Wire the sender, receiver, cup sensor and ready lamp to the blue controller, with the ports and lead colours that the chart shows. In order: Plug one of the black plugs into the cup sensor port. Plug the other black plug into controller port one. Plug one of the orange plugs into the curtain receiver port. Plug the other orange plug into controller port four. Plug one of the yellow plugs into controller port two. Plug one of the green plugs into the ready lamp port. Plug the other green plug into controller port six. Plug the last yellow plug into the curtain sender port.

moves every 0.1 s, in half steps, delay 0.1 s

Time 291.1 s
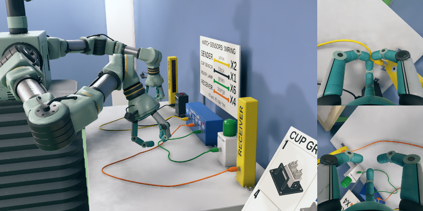C516 R497598499542590489444536575034t500475633i521512632m479512633e435566450 L491623710503598517528482594005t500511633i507495632m491493633e420549707

L512492503497506508500
L512492503497506508500
L512494503500504506500
L512496503
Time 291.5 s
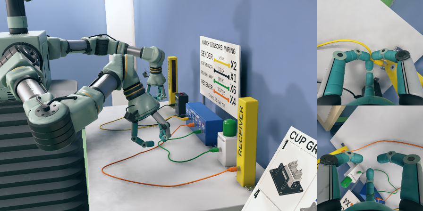C516 R497598499542590489444536575034t500475633i521512632m479512633e435566450 L493622711499599516532485593005t500511633i507495632m491493633e424549704

L512496503
L512496503
L512496503
L510498503
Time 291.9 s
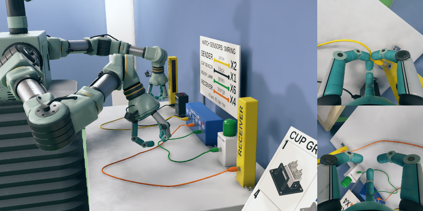C516 R497598499542590489444536575034t500475633i521512632m479512633e435566450 L496622711499599516532485593005t500511633i507495632m491493633e427549702

L508498503500500496500
L504496502503500490500e498498504
L504496500503500484500
L504494500503500482500
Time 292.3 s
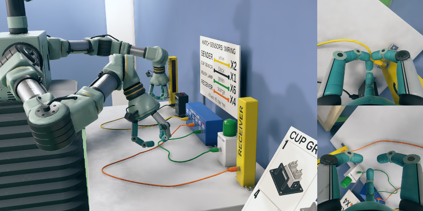C516 R497598499542590489444535575034t500475633i521512632m479512633e435566450 L497622711501599517532484593005t500511633i507495632m491493633e427550702

L510496503503500482500
L516496503503500486500
L524498504
L528496502
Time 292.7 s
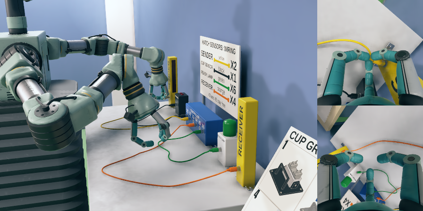C516 R496598499542590489444536575034t500475633i521512632m479512633e435566450 L498622712510598519530479593005t500510632i508495632m492492633e424550705

L528496502
L520496497
L508494497
L500494494
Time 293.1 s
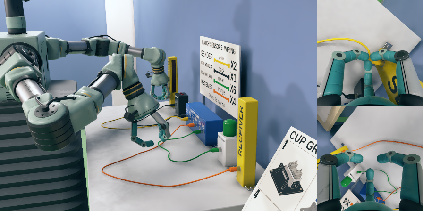C516 R496598499542590489444536574034t500475633i521512632m479512633e435567450 L500622713510598519530479593006t500509632i508494633m492490633e425550703

L490494493
L484494493
L484496493
hold
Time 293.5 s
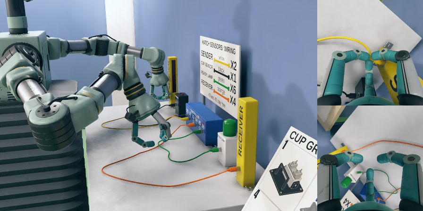C516 R497598499542590489444535575034t500475633i521512632m479512633e435566450 L499622712511598519530479593005t500511633i508495632m491493633e423549705

hold
hold
hold
hold
Lt500499499i501500500m500500499
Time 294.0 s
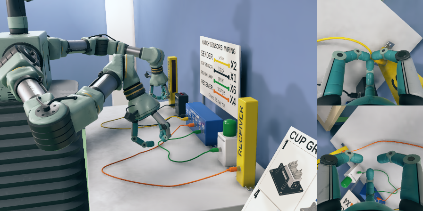C516 R497598499542590489444536575034t500475633i521512632m479512633e435566449 L499622711511598519530479593005t500512633i508495632m491494633e422549706

L492496499t500502499i504498500m497499499
Lt500506500i508496501m494497500
Lt500506499i508496500m493496500
Lt500505499
hold
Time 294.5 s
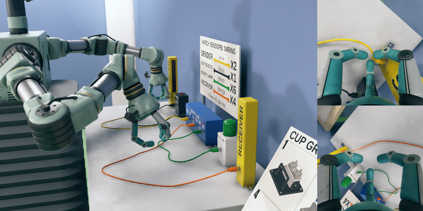C516 R497598499542590489444536575034t500475633i521512632m479512633e435566450 L498621712511598519530479593019t500518633i515492633m485491632e422549706

Lt500501500i501499500
hold
L498498500
L496496500t500504500i504498500m497498500
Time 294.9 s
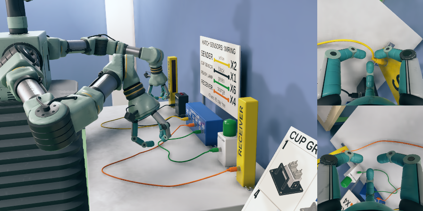C516 R497598499542590489444535575034t500475633i521512632m479512633e435566450 L498622712511598519530479593022t500519633i516491632m483490632e422549706

L492492499t500505500i505497500m496498500
L484484497500500498500t500504500i504498500
L468464494502500494500
L449446488503502488500t500503500i503498500m497498500
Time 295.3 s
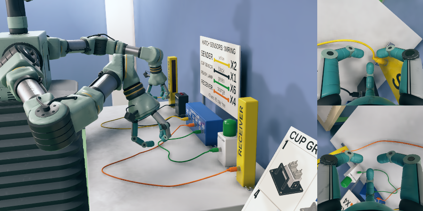C516 R497598499542590489444535575034t500475633i521512632m479512633e435566450 L496620711512597519530478593031t500524633i521488632m480488632e420548708

L425424485507502480500t500509502i510494504m490494504e408460556
L407410480510502473500t500513507i517490513m483490513e384458558
L393402477512502469500t500525513i521488513m478488513e372458553
L389404474512502469500t500521511i517490509m483490509e371474545
